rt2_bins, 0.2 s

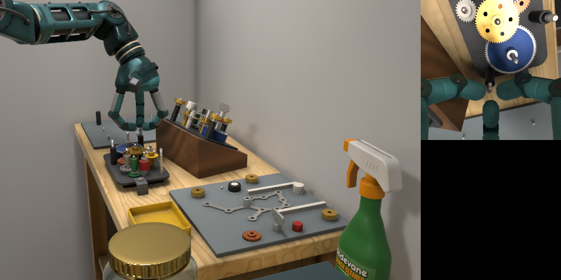R 398 -134 67, 0 0 -100, -8 100 0, 15, tips 0 -16 136, 14 8 136, -13 8 136. Base. Camera -384 -744 379, 83 46 -32, 49 -87 1

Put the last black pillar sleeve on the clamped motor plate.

0 138 146 143 128 128 140 216 128 126 128 129 128 128 126 129 128 128 128 128
